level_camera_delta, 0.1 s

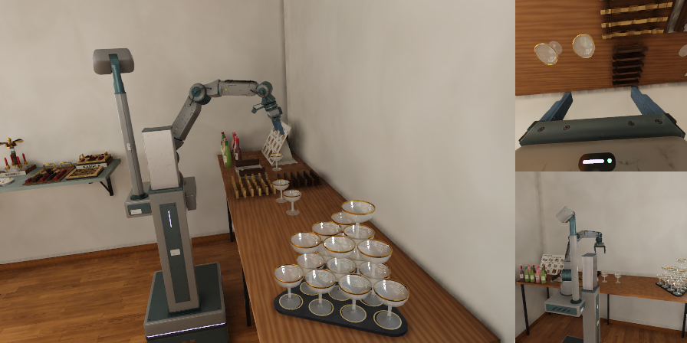R 90 357 1746, 29 96 6, -17 -1 99, 110. Base. Camera 729, -2 31 95, 100 6 0

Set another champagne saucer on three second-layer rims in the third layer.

R500500500500500500500 B518500499
